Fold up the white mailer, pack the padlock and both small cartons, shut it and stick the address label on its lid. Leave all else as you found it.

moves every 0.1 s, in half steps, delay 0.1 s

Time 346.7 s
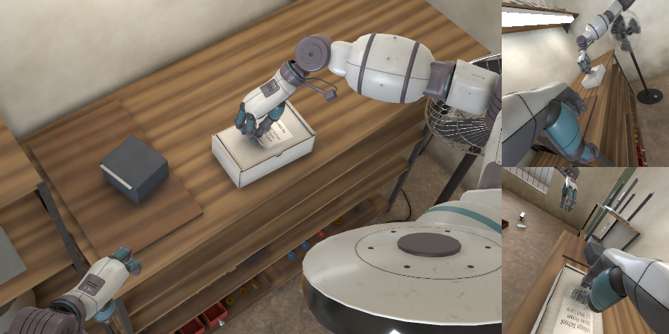C557 R519801463488599495410487459000t522549652i530568655m506566655e649733437 L452791355510596524463526411076t521490653i530394655m506394655e409711215

R498502500
hold
hold
R500500500500500500500i499494498
hold
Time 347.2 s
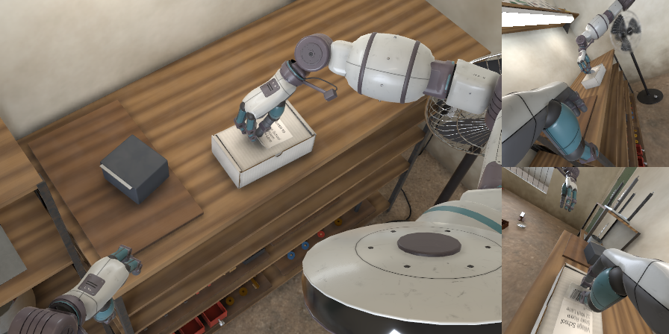C557 R519801463488599495410487459000t522548653i530567655m506565655e649733437 L452791355510596524463526411076t521490653i530394655m506394655e409711215

hold
hold
R498502500t501507498i500495499
R498508500t500503499i500498499m500498499
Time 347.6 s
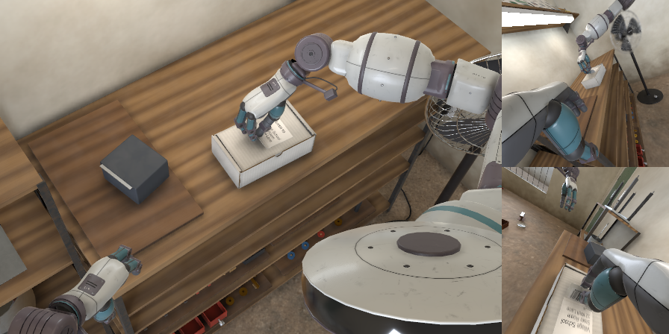C557 R519801463488599495410487459000t522548653i530566655m506565655e649733437 L452791355510596524464526411076t521490653i530394655m506394655e409711215

R498518500498498502500t500499500i500500499m500501500
R498522500
Rt500499500i500499499
Rt500499500i500498499m500500499
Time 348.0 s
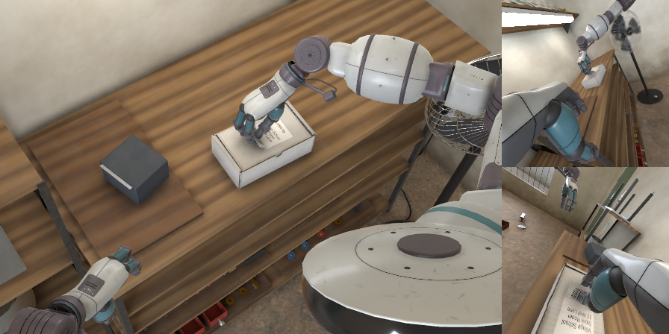C557 R519802463488599494410486459002t521548652i530572655m506568656e648734437 L452791355510596525464526411076t521490653i530394655m506394655e409711215

Rt500497500i499498499m500501499
Rt500492501i499502499m500506499
Rt500486501i499506498m500512499
Rt501483501i500510499m501515499
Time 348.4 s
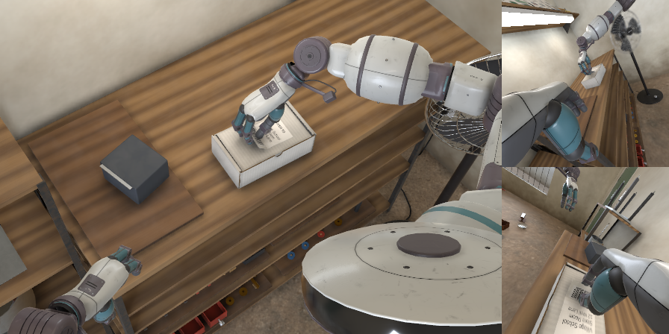C557 R519803463488599494410486459007t521545652i529573655m505570655e648734437 L452791355510596524464526411076t521490653i530394655m506394655e409711215

Rt501478501i500515499m500512500
Rt500473501i500521500m500509500
Rt500470501i500523500m500508501
Rt499471500i501523500m500507500
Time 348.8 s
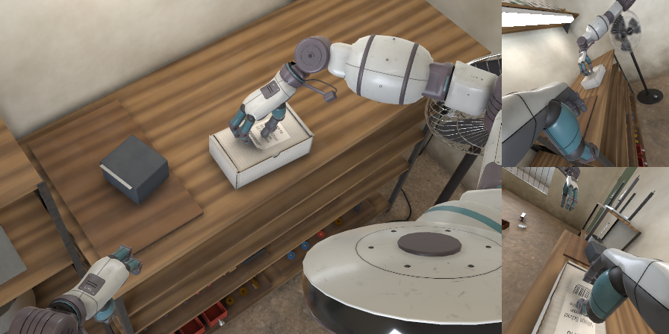C557 R519803463488599494410487459035t523531651i529584653m506588654e649734437 L452791355510596524463526411076t521490653i530394655m506394655e409711215

Rt499473500i501520500
Rt498479500i500506501
Rt499502502i500495502
Rt499507501
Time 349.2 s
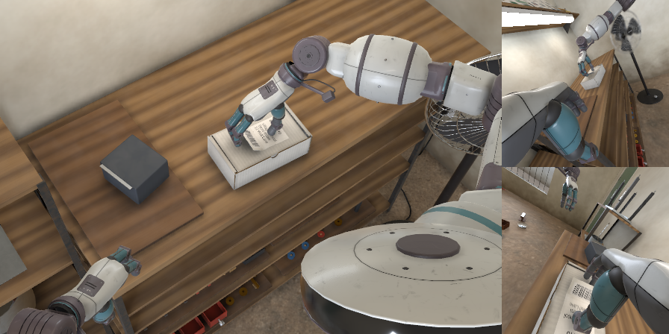C557 R518802463488599495410487459069t522509652i530604653m506593654e648734437 L452791355510596525464526411076t521490653i530394655m506394655e409711215

Rt499509501i500495501
Rt499509500i500495500
R498510500500498504500t499505500i500495500
Rt499505500
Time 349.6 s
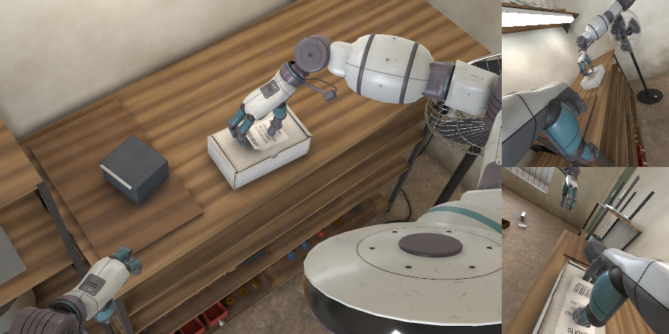C557 R520802463489599495410488459059t522515653i530596655m506593654e648734437 L453791355510596524463526411076t521490653i530394655m506394655e409711215

Rt499506500
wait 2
Rt499506500
Rt499506500
Rt499504500i500498500
Rt500507500i500496500m500498500
